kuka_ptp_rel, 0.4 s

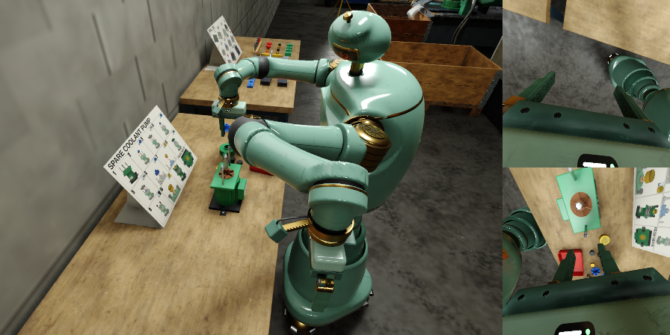R joints 97 14 -78 93 -136 128 127, 460 -18 266, -1 -1 -100, 100 -6 -1, 42. L joints 111 14 68 109 25 129 5, 205 580 360, 0 0 -100, 0 -100 0, 110. Torso joints 318. Base. Camera 299 899 853, 7 -78 -63, -99 -10 2

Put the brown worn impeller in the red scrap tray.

R: PTP_REL {A1 -1.97, A2 -10.97, A3 -1.76, A4 -11.12, A5 -1.76, A6 -3.68, A7 1.63}
L: PTP_REL {A1 0.01, A2 -0.12, A3 -0.05, A4 0.09, A5 -0.06, A6 0.00, A7 0.01}
